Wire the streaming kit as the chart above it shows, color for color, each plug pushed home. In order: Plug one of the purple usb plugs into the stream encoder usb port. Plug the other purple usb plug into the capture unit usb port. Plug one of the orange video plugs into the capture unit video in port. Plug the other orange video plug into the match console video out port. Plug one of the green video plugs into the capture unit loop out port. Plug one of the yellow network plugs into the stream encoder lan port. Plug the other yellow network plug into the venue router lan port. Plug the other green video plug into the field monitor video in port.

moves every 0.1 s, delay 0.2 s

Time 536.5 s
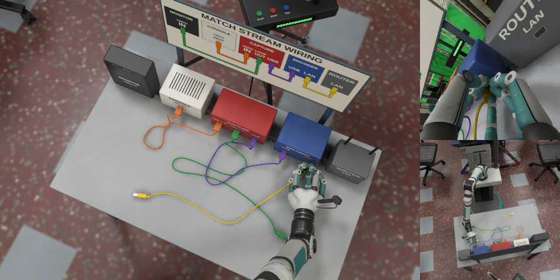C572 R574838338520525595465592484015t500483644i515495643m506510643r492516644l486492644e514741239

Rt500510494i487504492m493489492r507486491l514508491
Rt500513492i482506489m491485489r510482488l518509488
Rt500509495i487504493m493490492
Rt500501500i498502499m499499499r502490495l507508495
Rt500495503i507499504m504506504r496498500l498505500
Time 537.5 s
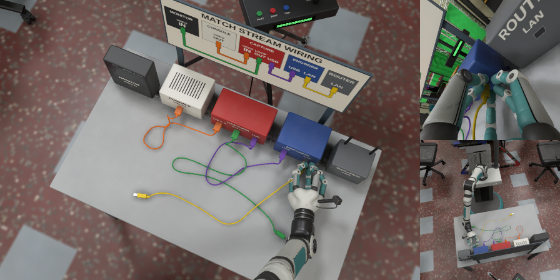C572 R574838338520525595465592484016t500483644i515495643m507512643r492516644l485492644e514741239

Rt500508495i488504492m493490492
Rt500501500i499501500m499499500r501490496l506507496
Rt500493503i508499504m504507505r496498501l497504501
Rt500492504i510498505m505509506r494500502l495503502
Rr495499501
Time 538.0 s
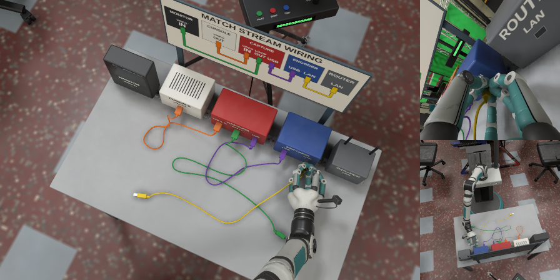C572 R574838338520524595465592484010t500486642i511496641m504507640r494516644l487492643e514741239

Rt500501499i499501499m500500499r500494497l503505498
Rt500509495i488504493m494490493r507486492l513507492
Rt500513493i482506489m491485489r510482488l518509488
Ri486504491m492489491
Rt500504498i494503496m496495496r504487492l511509492
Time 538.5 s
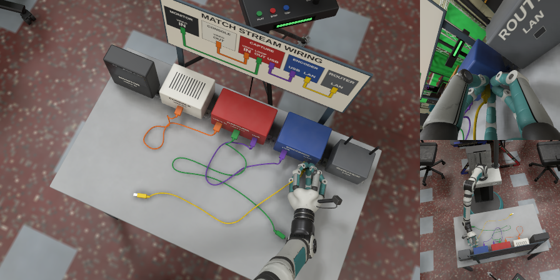C572 R574838338520524595465592484008t500487642i510496640m504507640r495515643l488491643e514741239

Rt500497501i503500502m501503502r499494498l503506498
Rt500492504i511498505m505509506r494500502l495503502
hold
Ri507499503
Rt500505498i494502497m497495497r503491495l507506496
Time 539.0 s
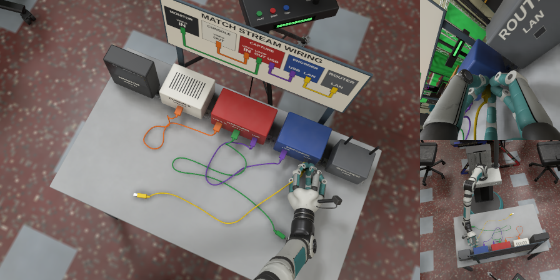C572 R574838338520524595465592484018t500482645i517495643m507512644r491517645l485492644e514741239

Rt500512493i484505491m491487490r509484489l516509490
Rt500513493i482506490m490486489r510482488l518509488
Rt500508495i488504493m493491492r507484490
Rt500501500i498502499m499498499r502489495l508507495
Rt500495503i506499504m503505504r497497500l499505500
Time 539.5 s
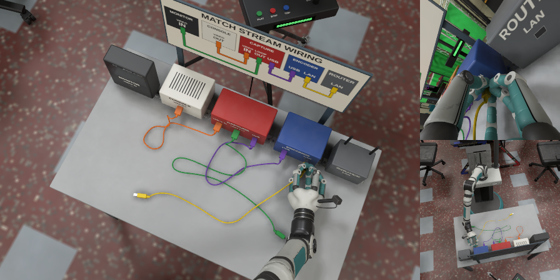C572 R574838338520524595465592484007t500488641i509496640m503506639r495515643l488492643e514741239

Rt500492504i510498505m505509506r494500502l495503502
hold
Rt500498500i503500500m501503501r498496499l500504499
Rt500507496i491503494m495492494r505488493l510507493
Rt500513493i482506489m490485489r510482488l518509488
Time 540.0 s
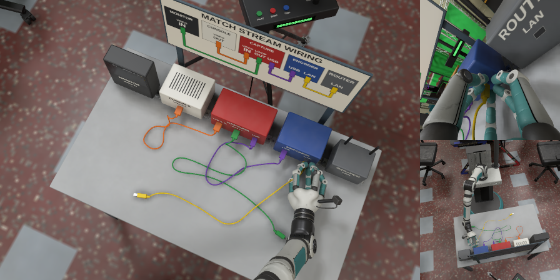C572 R574838338520525595465592484020t500481645i518495644m508514645r491517645l484492645e514741239

Rt500511494i485505491m492487490
Rt500506497i492503495m495493495r506485491l513509491
Rt500499501i501501501m501501501r500492497l504506497
Rt500492504i510498505m505509505r494500502l495503502
Ri510498505
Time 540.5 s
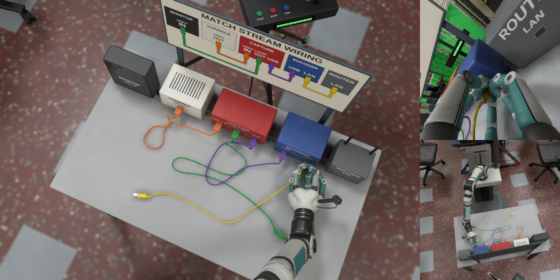C572 R574838338520525595465592483008t500487642i510496640m503506640r495515643l488492643e514741239

Rt500495502i507499503m504506504l497503501
Rt500505497i494502497m497495497r503490495l508506495
Rt500512493i484505490m491487490r509483489l517509489
Rt500512493i483505489m491486489r509482488l517509488
Rt500506496i491503494m495493494r506485491l512509491
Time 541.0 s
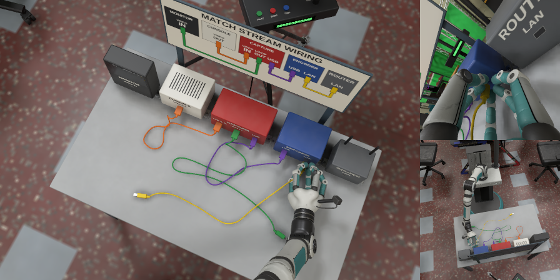C572 R574838338520525595465592483010t500486642i512496641m505508641r494515643l488492643e514741239

Rt500498501i502501502m501502502r499493498l503506498
Rt500492504i510498506m506509506r494500502l495503503
hold
Rm504507504l496503501
Rt500504498i495502497m497496497r502491496l506505496
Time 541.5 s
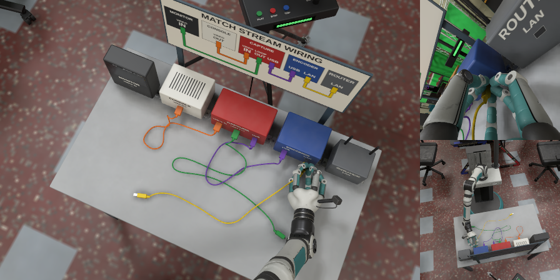C572 R574838338520525595465592484020t500481645i517494644m508513644r491517645l484492645e514741239

Rt500512494i485505491m491488491r508484490l515508490
Rt500513493i482506489m490486489r510482488l518509488
Ri488504493m493490493r507484490
Rt500502499i497502498m498498499r503488494l508507494
Rt500496502i505499502m503505503r497496499l500504499
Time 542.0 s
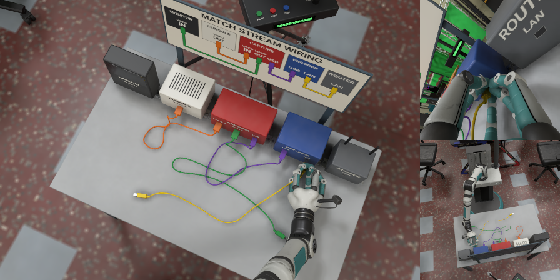C572 R574838338520525595465592483007t500488641i509496640m503506639r495515643l489492643e514741239

Rt500492504i510498505m506509506r494500502l495503502
Rm505508505l495503502
Rt500498501i503500502m502503502r498496500l499504500
Rt500507497i491503495m495493495r505488494l510506494
Rt500513493i482506489m490485489r510481488l518508488
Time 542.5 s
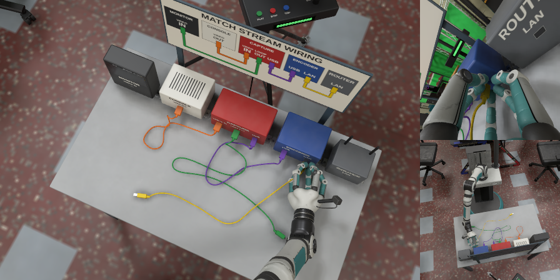C572 R574838338520525595465592483020t500481645i518495644m508513644r491517645l484493645e514741239

hold
Rt500505496i493503495m496494495r505486491l511508492
Rt500498501i503500501m502503502r498494498l502506498
Rt500492503i511498505m506509505r493500501l494503502
Rt500493503m505508505r494500501
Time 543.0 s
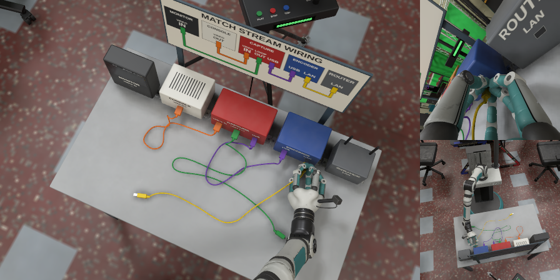C572 R574838338520525595465592483010t500486642i511496641m504507640r495516643l488492643e514741239

hold
Rt500504498i495502497m497496497r503491496l507505496
Rt500511494i484505491m491488491r509484490l516508490
Rt500513493i482506489m490486489r510482488l518508488
Rt500508496i488504493m493491493r507484490l514509490
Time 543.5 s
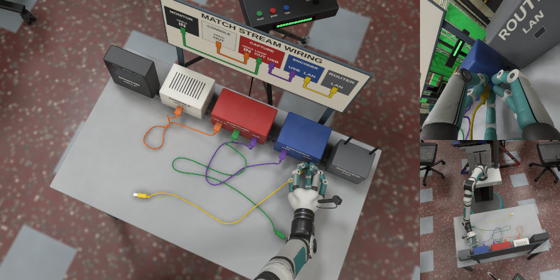C572 R574838338520525595465592484012t500485642i513496641m505509641r494516643l487492643e514741239

Rt500502499i497502498m498498499r503488494l508507495
Rt500496503i505499503m503505504r497495500l500504500
Rt500492504i510498505m506509506r494500502l494503503
Rm505508505r494499501l495503502
Rt500498501i503500501m502503502r498496499l499504500
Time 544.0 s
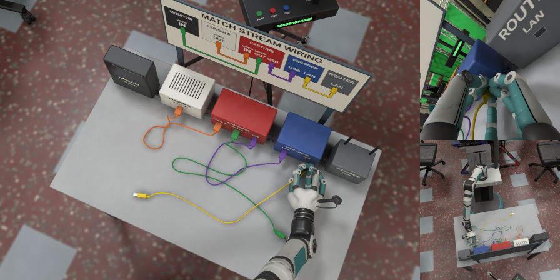C572 R574838338520525595465592483017t500483644i515495643m507511643r492517645l485492644e514741239

Rt500507497i491503495m495493495r505488494l510506494
Rt500514493i482506489m490485489r510481488l518508488
Rt500511493m491487490r509482488
Rt500507496i491503494m494492494r506484490
Rt500499500i501501500m500501501r501491496l505506497
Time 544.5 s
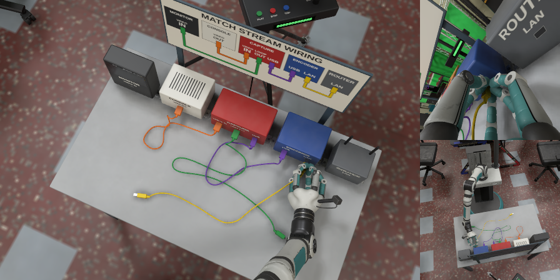C572 R574838338520525595465592483007t500488642i509496640m503506639r495515643l489492643e514741239

Rt500493503i509499505m505508505r495499501l496503502
Rt500492503i510498505m505509505r494500501l494503502
hold
Rt500503499i497501498m498498499r502492497l505505497
Rt500511495i486505492m493489492r508484491l515507491
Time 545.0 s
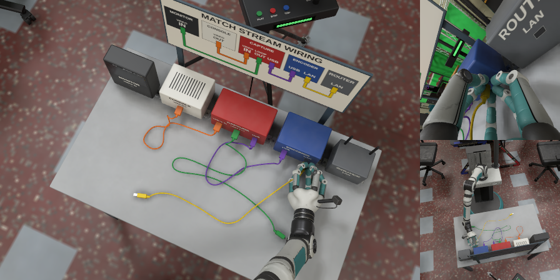C572 R574838338520525595465592484021t500480645i518494644m508514644r490518645l483493645e514741239

Rt500513493i483506489m491486489r510482488l518508488
Ri488504492m493490492
Rt500501500i498502499m499499500r502489495l506507496
Rt500494503i507499504m504506505r496497500l498504501
Rt500492504i510498506m505509506r494500502l494503503
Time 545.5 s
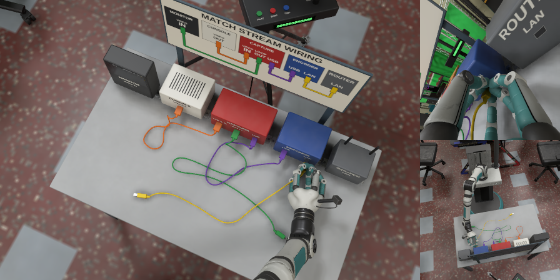C572 R574838338520525595465592483007t500488642i509496640m503506639r495515643l489492642e514741239

Ri509498504r495499501l495503502
Rt500502499i498501499m499499499r501492497l504505497
Rt500511494i487505491m493489491r507484490l514507490
Rt500513493i483506489m491486489r510482488l518508488
Rm493490492
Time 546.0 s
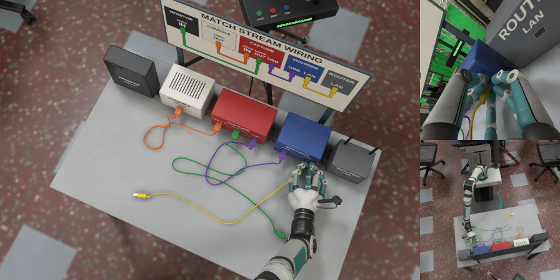C572 R574838338520525595465592484013t500485643i513496642m506509642r493516644l487492643e514741239

Rt500501499i498502499m499499500r502490495l506507496
Rt500494503i507499504m504506505r496497500l497504501
Rt500492504i510498506m505509506r494499502l494503503
Rt500494503i509498504m505508505l495503502
Rt500502499i498501499m499499499r501492497l504505497
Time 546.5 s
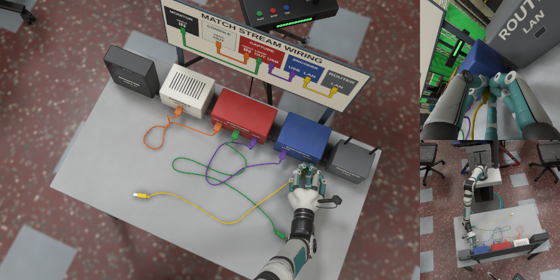C572 R574838338520525595465592483017t500482645i516495644m507512643r492517645l485492645e514741239

Rt500510494i486505491m493489491r508485490l515508490
Rt500513493i482506489m490486489r510482488l518509488
Rt500509495i488504492m493490492l515509490
Rt500501500i498502499m499499500r501489495l506506496
Rt500494503i507499504m504506505r496497500l498504501
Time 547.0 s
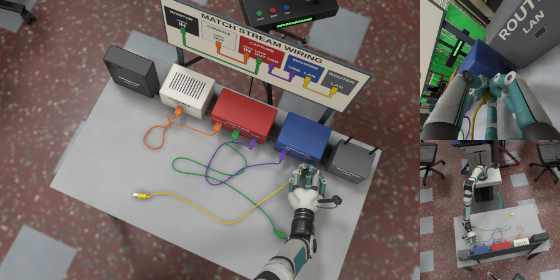C572 R574838338520525595465592483007t500488641i509496639m503506639r495515643l489493642e514741239

Rt500492503i510498505m505509506r494499501l494503502
hold
Rt500502499i498501499m499499499r501492497l504505497
Rt500510495i487505492m493489492r507485491l515507491
Rt500513493i483506489m491486489r510482488l518508488
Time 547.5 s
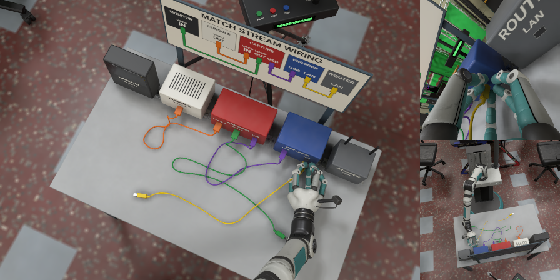C572 R574838338520525595465592483019t500481644i517494644m508513644r491517645l484493644e514741239

Rt500509495i488504492m493490492l515509490
Rt500501500i498502499m499499499r502489495l506507496
Rt500494503i507499504m504506504r496497500l497504501
Rt500492504i510498506m505509506r494499502l494503503
Ri509498504l495503502
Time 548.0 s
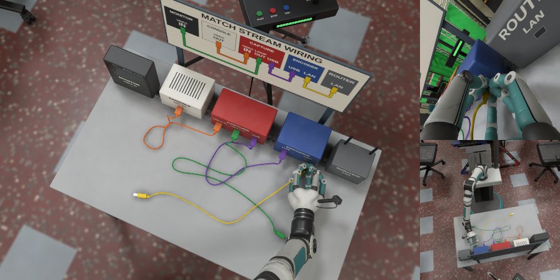C572 R574838338520525595465592484010t500486642i511496641m504507640r495516643l488492643e514741239

Rt500501499i500501499m500501500r500494497l503504498
Rt500509495i488504493m493490493r506486492l513507492
Rt500513493i482506489m490485489r510482488l518509488
Rm492488491r508483489
Rt500502499i497502498m498498498r502489494l507507495
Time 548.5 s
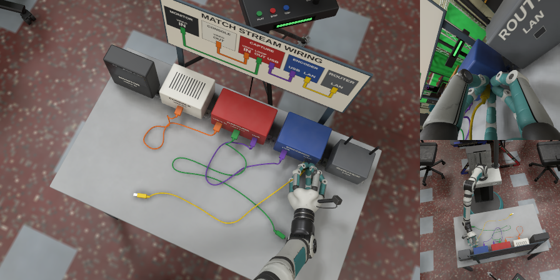C572 R574838338520525595465592483008t500487641i510496640m504507640r495515643l489492643e514741239

Rt500495502i506499503m503506503r497496499l498504500
Rt500492503i511498505m506509505r494499501l494503502
Rt500494503m505508505r494499501
Rt500498501i503500501m502503502r498496499l500504499
Rt500507497i491503495m495492495r505488494l511506494
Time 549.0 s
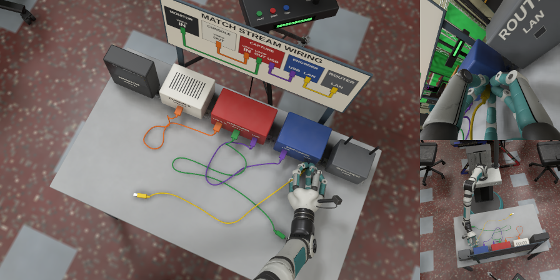C572 R574838338520525595465592483020t500481644i518494644m508514644r490517645l483493645e514741239

Rt500513493i482506489m490485489r510482488l519509488
Ri484505491l517509489
Rt500507496i490503494m495493494r506484490l513509491
Rt500499501i500501501m500501501r500491497l504506497
Rt500493504i509498505m505508506r495498502l495503502
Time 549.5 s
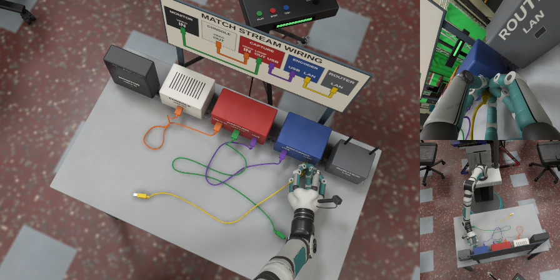C572 R574838338520525595465592484007t500488641i509496639m503506639r495515643l489492642e514741239

Rt500493504i510498505m505509506r494499502l494503503
Rt500495502i507499503m504507504r495498500l496503501
Rt500505497i495502496m497496496r503490494l507506495
Rt500512493i484505490m491486490r509483489l517508489
Rt500512493i484505490m491486489r509482488l517509488
